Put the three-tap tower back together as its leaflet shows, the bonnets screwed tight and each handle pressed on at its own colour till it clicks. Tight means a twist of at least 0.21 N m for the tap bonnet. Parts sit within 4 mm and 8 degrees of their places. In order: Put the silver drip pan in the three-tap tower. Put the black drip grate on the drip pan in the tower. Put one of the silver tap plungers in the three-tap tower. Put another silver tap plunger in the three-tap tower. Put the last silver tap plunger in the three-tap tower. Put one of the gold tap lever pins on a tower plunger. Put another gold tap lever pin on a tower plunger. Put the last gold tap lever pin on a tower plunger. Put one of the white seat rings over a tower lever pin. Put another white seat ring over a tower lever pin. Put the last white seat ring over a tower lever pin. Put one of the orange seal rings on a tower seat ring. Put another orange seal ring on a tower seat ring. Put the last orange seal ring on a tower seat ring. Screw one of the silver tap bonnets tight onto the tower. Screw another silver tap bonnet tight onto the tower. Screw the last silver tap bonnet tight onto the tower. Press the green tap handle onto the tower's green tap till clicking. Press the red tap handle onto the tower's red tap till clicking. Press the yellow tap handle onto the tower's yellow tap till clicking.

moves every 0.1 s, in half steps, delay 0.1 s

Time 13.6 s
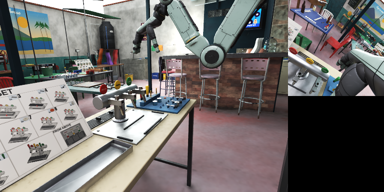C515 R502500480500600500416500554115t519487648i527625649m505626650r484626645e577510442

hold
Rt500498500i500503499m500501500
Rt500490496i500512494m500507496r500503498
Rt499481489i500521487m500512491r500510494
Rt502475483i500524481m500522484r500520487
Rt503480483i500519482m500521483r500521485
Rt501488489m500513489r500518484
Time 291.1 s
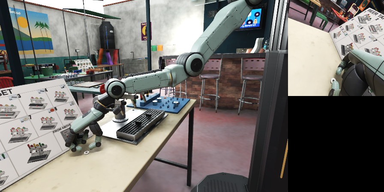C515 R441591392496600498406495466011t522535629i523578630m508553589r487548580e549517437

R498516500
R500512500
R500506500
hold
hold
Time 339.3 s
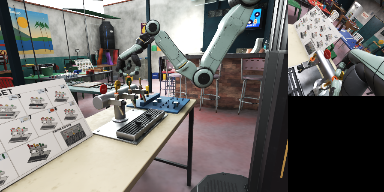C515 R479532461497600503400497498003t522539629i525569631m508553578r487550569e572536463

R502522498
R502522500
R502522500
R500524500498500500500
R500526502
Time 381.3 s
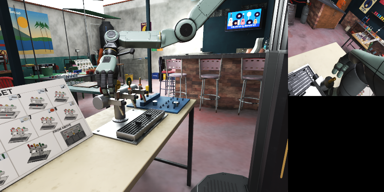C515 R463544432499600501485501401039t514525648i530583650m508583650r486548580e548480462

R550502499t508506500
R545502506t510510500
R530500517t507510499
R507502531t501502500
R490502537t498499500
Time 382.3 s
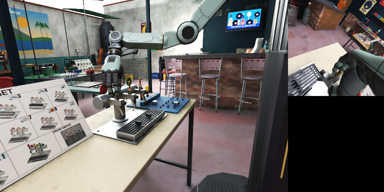C515 R466544439501600500485500401040t520529649i532590651m508585650r486548580e551483465

R472500483i499492499m500499500
R493500469i499495499m500502501
R508498463i500499500
R525500469i500501500
R536500480
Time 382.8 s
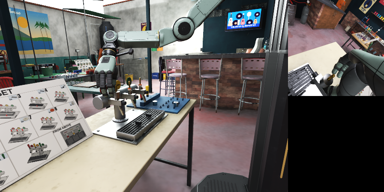C515 R462544433500600501485501401036t519528649i531582650m508583650r486548580e546478463

R545502489
R550502499t508506500
R545502506t510510500
R530500517t507510499
R507502531t501502500
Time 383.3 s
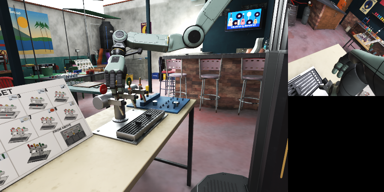C515 R473544433499600501485501401035t521529649i531583650m508583650r486548580e557487462

R490502537t498499500
R475502531t497498500
R462500524
R455500514m500492498
R452500505i500499500m500489497
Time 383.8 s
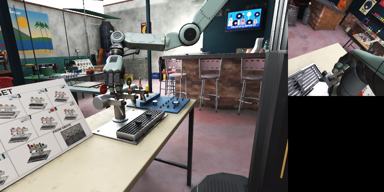C515 R468544439500600500485500401041t520529649i532587650m508591651r486548580e554485465

R457500494m500492498
R470500483i498492499m500499500
R493500471m500502501
R510498463i500499500
R527500467i500501500
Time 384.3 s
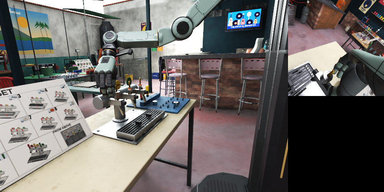C515 R460544436501600500485500401034t520529648i530582650m508582649r486548580e545477464

R536500478m500501500
R543502492
R548502499t509507500
R539502508t510510500
R518500516t507510499
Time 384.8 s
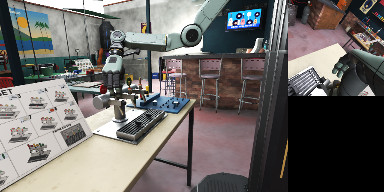C515 R471544433500600501485501401039t519525649i530583650m508584650r486548580e555486462

R486504519t501503500
R463506516500502498500t498499500
R471502509500516500500
R490498501500528500500t498498500
R504498498500520500500
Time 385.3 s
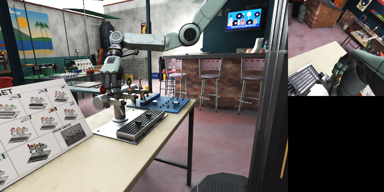C515 R466545436500600501477501403035t520529649i530583650m508584650r486548580e554485464

hold
hold
hold
hold
hold
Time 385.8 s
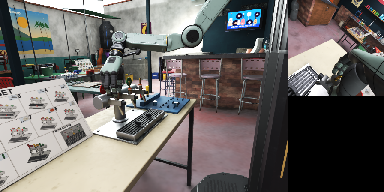C515 R467545436500600500471501404036t520529649i530583650m508584650r486548580e556487463

Rt500503500i500498500m500497500
Rt500505500i500496500m500495500
Rm500495500
Rt500499500i500496500m500495500
Ri500496500m500495500
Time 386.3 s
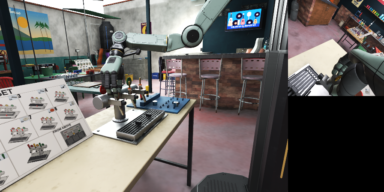C515 R467545436500600501471501404028t520532649i530580650m508579650r486548580e556487463

Ri500496500m500495500
Rt500505499i500499500m500498499
Rt501516496i499495498m499494497r500501497
Rt502526493i499490497m499490495r500500496
Rt503527492i499489496m499488495
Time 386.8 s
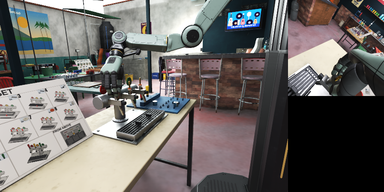C515 R467545436500600501471501404024t519533648i530576649m508575649r486549578e556487463

Ri498488496m500487495r500500497
Rt502526492i498487496r500500497
Rr500500497
Rr500501497
Ri498488496r500501497
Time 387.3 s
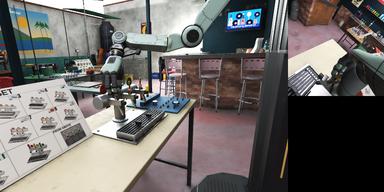C515 R467545436500600501471501404022t520534648i531576649m509575649r486548573e556487463

R500500500500510502500
R500500500498526502500r500501497
R500500500498534500500
R500500498498538500500
R500500498500530500500r500502499
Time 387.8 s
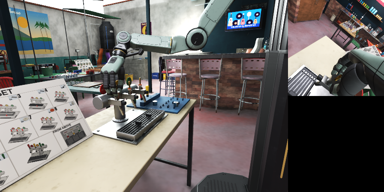C515 R467545436500600500453500412022t519534648i531576649m509575650r486550569e561490463

R500498498500514500500
hold
hold
R500500498500516502500
R500500498500532502500
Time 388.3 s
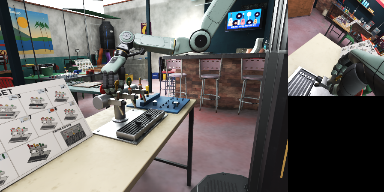C515 R467545436500600500444500417022t519534648i531576649m509575650r486552568e565492462

R500498498500538500500
R500500498500536500500
R500500498500522502500
hold
Rt504527491
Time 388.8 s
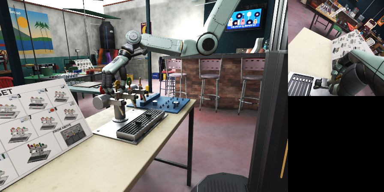C515 R467545436499600500423500436022t519534648i531575649m509575650r486552568e573496461

R500498498500500500500
hold
R500500496500502500500
R500500496500516500500
R500498496500530500500
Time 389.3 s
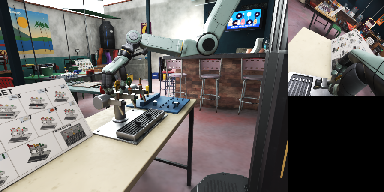C515 R467545436500600500421500439022t519534648i531575649m509575650r486552568e573497460

R500498496500538500500
R500500496500536500500
R500498496500522500500
hold
hold
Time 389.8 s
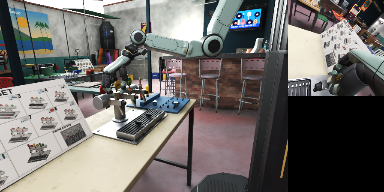C515 R467545436500600500408500462022t519534648i531575649m509575650r486552568e578499458

R500498496500516500500
R499500494500532502500
R499500494500538502500
R499498494500536500500
R499498494500522500500
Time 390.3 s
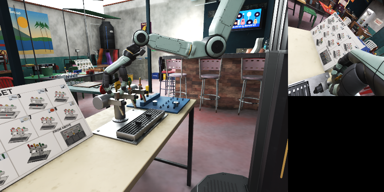C515 R467545436500600500402500480022t518534648i531575649m509575650r486552568e580500457

hold
Rt506527491m499486494
hold
R499498494500504500500
R499498492500516500500
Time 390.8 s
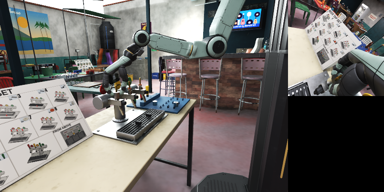C515 R467545436500600500400500491022t519534648i531575649m508575650r486552568e581500456

R499498492500530500500
R499498492498538500500
R499498492498536500500
R499498492500522500500
hold
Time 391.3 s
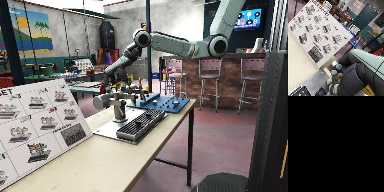C515 R467545436500600499402500518022t518534648i531575649m508576650r486552568e581500454

hold
R497498492500516500500
R497498490500532500500
R497498490500538500500
R497498490500536500500t508527492
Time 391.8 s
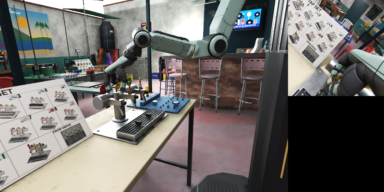C515 R467545436500600500406500535022t518534648i531575649m508576650r486552568e580499452

R497498490500522500500
R497498490500508500500
hold
hold
R497500490500516500500
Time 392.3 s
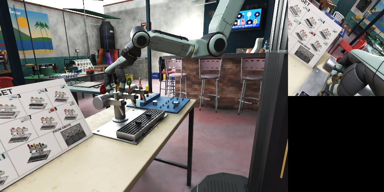C515 R467545436500600500412500547022t518534648i531575649m508576650r486552568e578498450

R497500488500532500500
R497500488500538500500
R497500488500536500500
R497500488500522498500t510526491m499484493
R497500488500508498500
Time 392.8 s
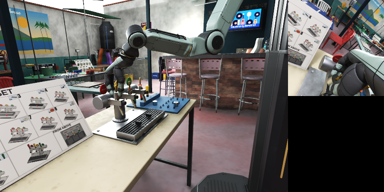C515 R467545436500600500428500570022t517535648i531575649m508577650r486552568e573495446

R497498490500502500500
hold
R497500488500502500500
R497500488498516500500
R495500488498532500500
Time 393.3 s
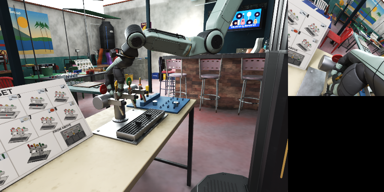C515 R467545435500600501431500572022t518536648i531576649m508577650r486552568e572495445

R495500488498538500500
R495500488500536500500
R495500488500524500500t511525491
hold
hold
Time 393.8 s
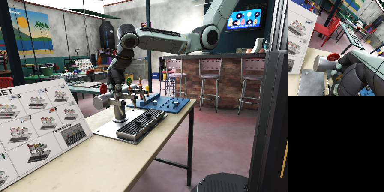C515 R467545435499600501453499588022t516536648i531576649m508578650r486552568e565490441

R495500490498516498500t513525491m499481492
R495500490498532498500
R495500490498540498500
R497500490498538498500
R501500492498524498500t503522493
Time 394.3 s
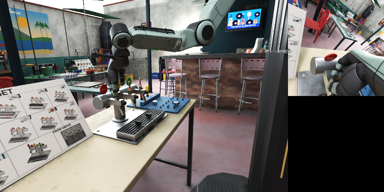C515 R466545435500600500474500597017t528540647i531574649m508579650r486552568e559486439

Rt497517494i498491497
hold
Rt496517494
R505500491500504498500
R507500491500518498500t495517495i499492498
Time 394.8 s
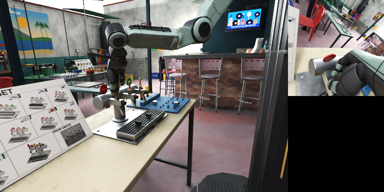C515 R466545435500600499481500598016t528541647i530573648m508580651r486552568e556483437

R509502491500532500500
R511502493500538498500t495517494
R513502493500536496500m499477490
R515502492500524496500
R515502492t496517494
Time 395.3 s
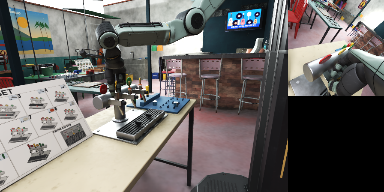C515 R465545435499600500508500600017t524540647i531572649m508581651r486552568e548475435

hold
Rt499520492i498493497m499481493
R504496498500500500500
hold
hold
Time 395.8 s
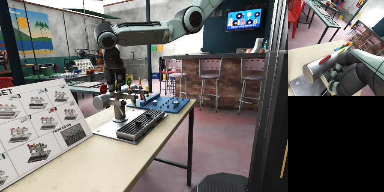C515 R465545435499600501509500600016t524541647i530571648m507581651r486552568e547474434

Rt498520493i499493497m500479492
R502498500500500500500
hold
hold
hold
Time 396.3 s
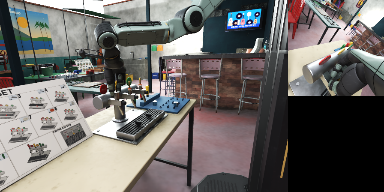C515 R465545435498600501509499600014t524542647i530569647m508581651r486552568e546473434

R500500500500500500500i499495499
hold
hold
hold
hold
Rt498511496i499498499m500489496
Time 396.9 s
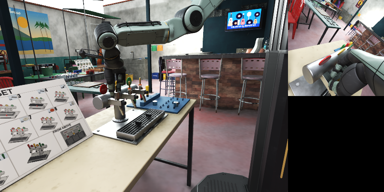C515 R465545436498600501509499600014t524542647i530569648m508580651r486552568e546473434

Rt500501500i500499500m500499500
Rt500499500i500501500m500501500
hold
Rt499500500i500501500m500500499
Rt500499500i500501500m500500499
Rt500496500i500505500m500504500
Rt497489500i500513501m500506499r500498505
Rt496489501i500513502m500504499r500497508
Rt496493501m500500499r500497508
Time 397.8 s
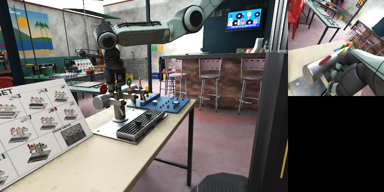C515 R465545436498600501509499600027t524535647i531576648m508586651r486551569e546473434

Ri500502501m500497500r500499506
Rr500500504
Rt499500500
Rr500500501
Ri500501500
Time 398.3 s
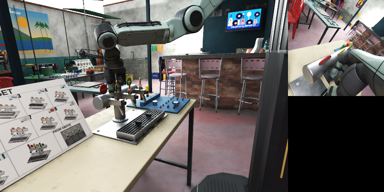C515 R465545436498600501509499600038t520528648i531584650m508585650r486549579e546473434

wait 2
R518500494498502498500
R531502491498498496500
R523504494500474496500
R508500497500448498500
R504500500500436500500
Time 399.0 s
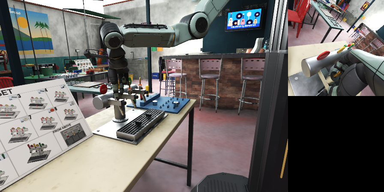C515 R469545434501600500496500600039t520528648i531587650m508585650r486549579e552479435

R502502500498428502500i500497500
R500502498498420502500i500496499
R500500500500420502500i500495499
R500500500500424502500i500494499
R500500498498426502500i500493499
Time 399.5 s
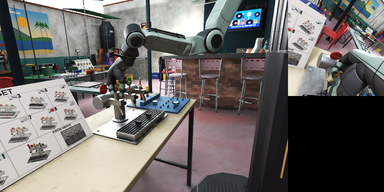C515 R469545435501600500432501574040t520528648i531588650m508585650r486549579e571494444

R502500498498430500500i499494499
R502500498498432502500m501499499
R502500498498436502500i499494499
R502500498498438500500m501497499
R502500498498440500500
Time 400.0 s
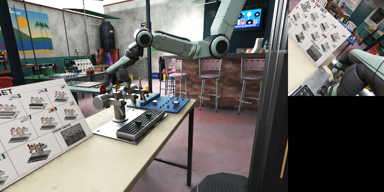C515 R469545435501600500402501519039t520528648i531584650m508588650r486549579e582500453

R502502500498440502500m500495499
R502502500498440500500i499499500
R502502500498440500500i500501500m500495499
R500500502498440500500i500503501m500495499
R500500502498438500500i501504501
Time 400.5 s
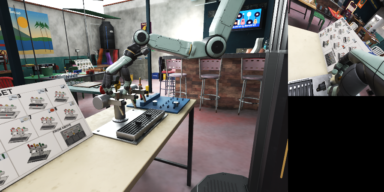C515 R469545434500600500407500462037t520528648i530581649m508586650r486549579e581500458

R500500500498438498500m500496499
R500500502498434498500i500501500
R500500502498430498500
R498500502500428500500
R498500502500426500500m500501500
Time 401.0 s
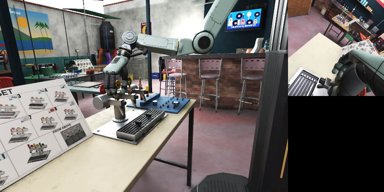C515 R469545434500600500448500415036t520528648i531584650m508582649r486549579e569494462

R498498500498438498500m500503501
R498498500498480498500
R500498500500514498500
R504498502500516498500
hold
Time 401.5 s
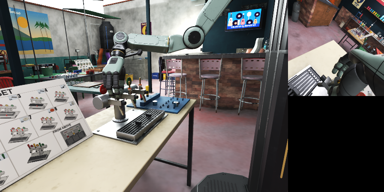C515 R469545435500600500471500404038t520528648i531584650m508584650r486549579e558488463

R498502500500502500500
hold
R500500500
R502498500
R500500502t500502501i500497500m500497500
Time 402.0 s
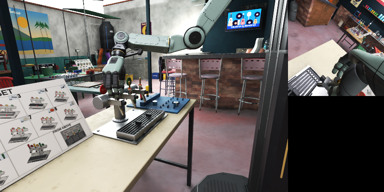C515 R469545435501600500470500405038t520528648i531584650m508584650r486549579e559489463

R492500505t500504501i500494500m500495500
R489500507t500505500i500494500m500494500
Rt500506500i500494500m500494500
Rt500506500i500494500m500494500
Rt499500500i500494500m500500499
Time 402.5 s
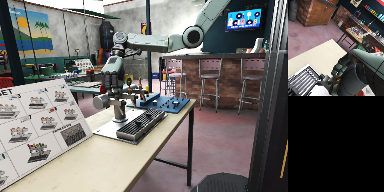C515 R468545436501600500470500405026t520532649i531577650m508578651r486549579e558488464

hold
R500500500t500511497i499496498m499494497
Rt502521495i499493497m499489497r500500496
Rt502517496i499495498m500491498
Rt502519495i499493498m500491498
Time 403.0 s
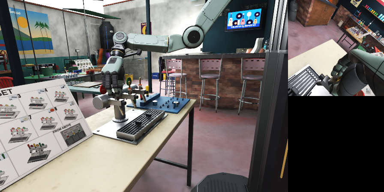C515 R468545436501600500470500405023t520534649i531574650m508577650r486549577e558488463

Rt502521494i498491497m500489496r500500497
Rt502522494r500500497
Rr500501497
Ri499491497m499489496r500501497
Rr500501497
R500500500500512500500
